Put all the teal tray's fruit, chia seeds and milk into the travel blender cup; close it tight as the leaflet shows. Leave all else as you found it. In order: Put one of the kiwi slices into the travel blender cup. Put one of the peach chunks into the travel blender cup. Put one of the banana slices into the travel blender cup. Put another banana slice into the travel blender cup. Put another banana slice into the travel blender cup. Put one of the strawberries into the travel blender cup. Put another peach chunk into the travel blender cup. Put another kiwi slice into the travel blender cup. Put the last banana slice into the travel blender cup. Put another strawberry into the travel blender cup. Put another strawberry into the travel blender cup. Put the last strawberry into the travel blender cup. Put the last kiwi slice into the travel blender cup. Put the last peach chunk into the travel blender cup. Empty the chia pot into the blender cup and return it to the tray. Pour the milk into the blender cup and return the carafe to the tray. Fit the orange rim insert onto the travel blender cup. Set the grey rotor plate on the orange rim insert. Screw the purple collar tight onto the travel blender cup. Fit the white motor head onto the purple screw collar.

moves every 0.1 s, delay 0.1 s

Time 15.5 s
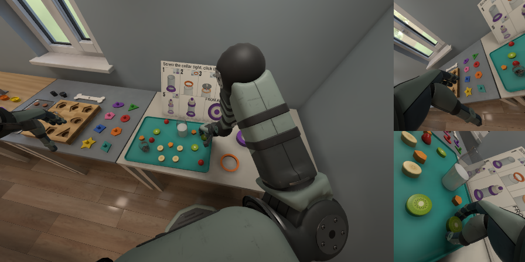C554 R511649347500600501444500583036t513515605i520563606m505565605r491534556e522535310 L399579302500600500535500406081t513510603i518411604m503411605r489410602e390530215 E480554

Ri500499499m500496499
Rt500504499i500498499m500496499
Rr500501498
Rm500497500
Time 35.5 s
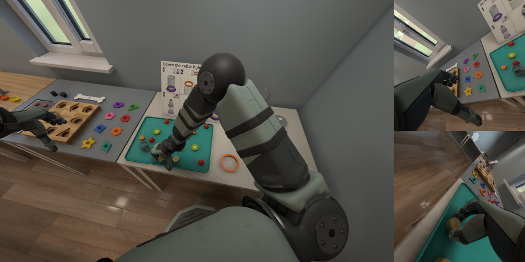C554 R458649316500600500405500530024t512520605i520557605m505558605r492534551e513538306 L399579302500600500535500406081t513510603i518411604m503411605r489410602e390530215 E480554

R512466507500506500500
R522458511500508500500
R532457517500509500500
R540460522500508500500
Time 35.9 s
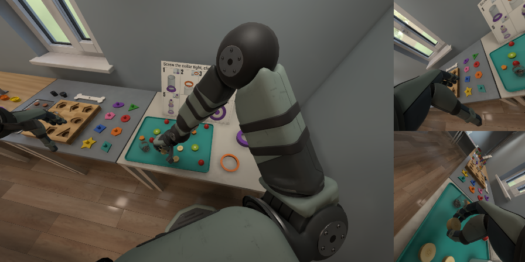C554 R465633320500600500408500540024t512520605i520557605m505558605r491535549e520526301 L399579302500600500535500406081t513510603i518411604m503411605r489410602e390530215 E480554

R544465525500507500500
R546469526500507500500t502506499i499497500
R547472527500507500500
R548474527500506500500
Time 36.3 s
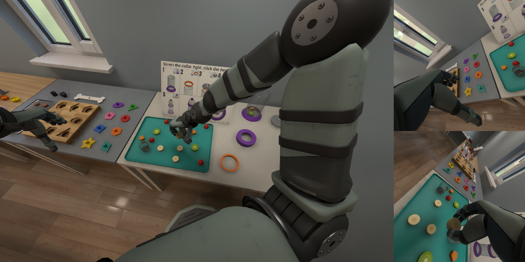C554 R484618331500600500414500551024t513520605i520557605m505558605r491535549e540515297 L399579302500600500535500406081t513510603i518411604m503411605r489410602e390530215 E480554

R549475529500507500500
R550477530500507500500
R551479529500507500500
R551482529500508500500
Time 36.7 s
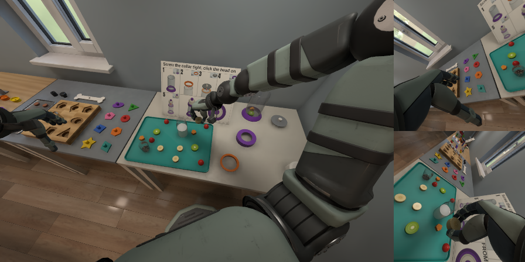C554 R506607344499600500419500559024t514520605i520557606m505557605r491535549e559512292 L399579302500600500535500406081t513510603i518411604m503411605r489410602e389530215 E480554

R551485530500508499500
R552487530500508499500t500505499
R553489531501508500500
R552492530501508500500
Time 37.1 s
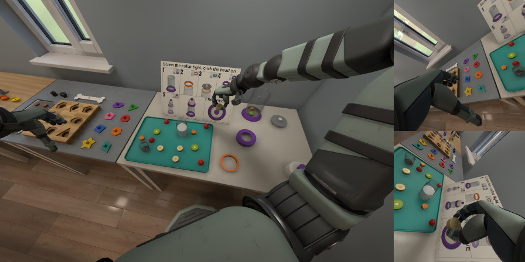C554 R528601358500600500427500569024t514520605i520557606m505557605r491535549e571513289 L399579302500600500535500406081t513510603i518411604m503411605r489410602e389530215 E480554

R554495531500508500500
R553499531500508499500
R553502531500507499500
R552503530500506500500
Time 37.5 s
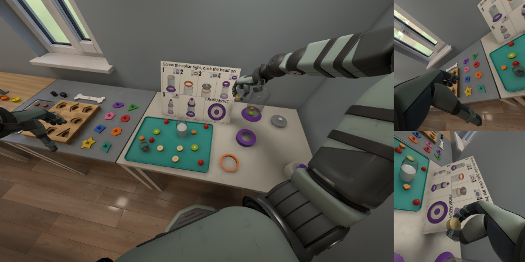C554 R552600372500600500436500577024t514520605i520557606m505557605r491535549e579518291 L399579302500600500535500406081t513510603i518411604m503411605r489410602e389530215 E480554

R554504531501506500500
R552506530501506500500
R549509528500507500500
R543510525500508500500
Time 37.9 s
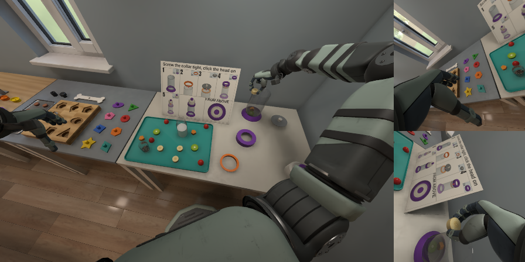C554 R575602386499600500443500582024t514520605i520557606m505557605r491535549e585528298 L399579302500600500535500406081t513510603i518411604m503411605r489410602e389530215 E480554

R531511517501508499500t499505499
R518511509501507499500
R507506503501505500500
hold
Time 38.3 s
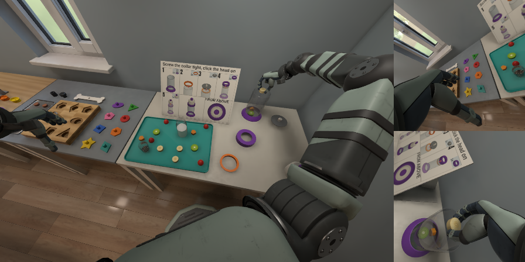C554 R587608393500600500453500588024t513520605i520557606m505558605r491535549e587537304 L399579301500600500535500406081t513510603i518411604m503411605r489410602e389530214 E480554

R499498499
hold
Rt500504499i500498499m500498499
R499498499t500501500i500499500m500499500
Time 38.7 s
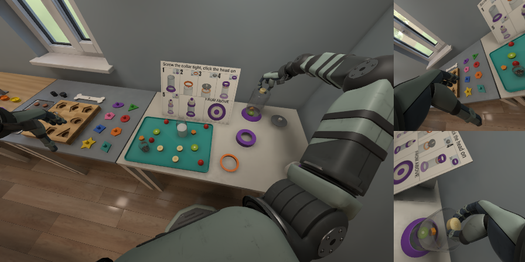C554 R587608393500600500454500589024t512520605i520557606m505558605r491535549e588538304 L399579302500600500535500406081t513510603i518411604m503411605r489410602e389530215 E480554

R500497499t500499500i500501500m500501500
R500496499
R500495498t500499500i500501500m500501500
R499494498t500499500i500501500m500501500
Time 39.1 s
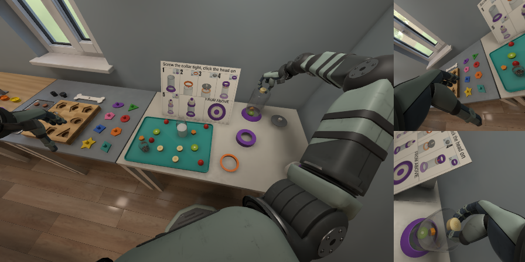C554 R587607393500600500454500589027t512519605i520558606m505559605r491535549e588538304 L399579302500600500535500406081t513510603i518411604m503411605r489410602e389530215 E480554

R497494498500499500500t500497500i500503500m500503500
R488491493500495500500t500494500i500507500m500507500r500499502
R475489487500491500500t500493500i500508500m500508500r500499504
R458492479500490500500r500499505
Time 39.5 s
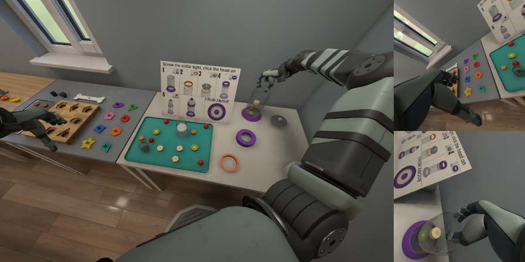C554 R583604391499600500449500586035t512515605i520563606m505563605r492534550e587536303 L399579302500600500535500406081t513510603i518411604m503411605r489410602e389530214 E480554

R446498473500491500500e489477487
R441502470500492500500r500500502e487479488
R441505470500492500500r500500501e485482492
R442507469500491500500r500500501e483485495
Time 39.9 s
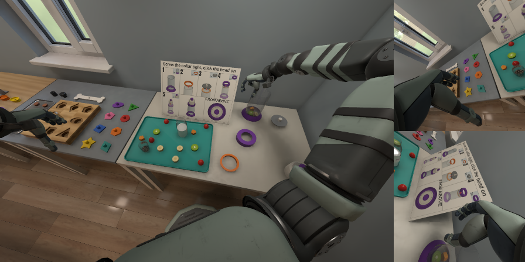C554 R560604380500600500438500578044t512511605i520567606m505567605r492534554e583526298 L399579302500600500535500406081t513510603i518411604m503411605r489410602e389530215 E480554

R443509468500490500500e483488497
R444510466500490500500
R446511464499490500500
R447513462499490500500
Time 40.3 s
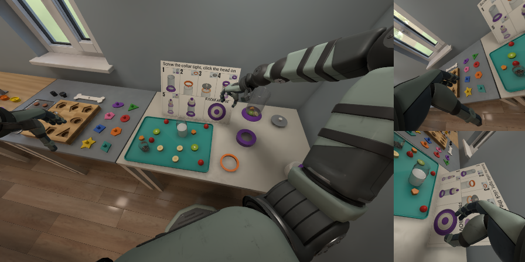C554 R535608366500600500427500568044t512511605i520567606m505568605r492534555e575519296 L399579302500600500535500406081t513510603i518411604m503411605r489410602e389530215 E480554

R449514462500491501500
R450515460500491501500
R452516459500491500500
R453517459500491500500
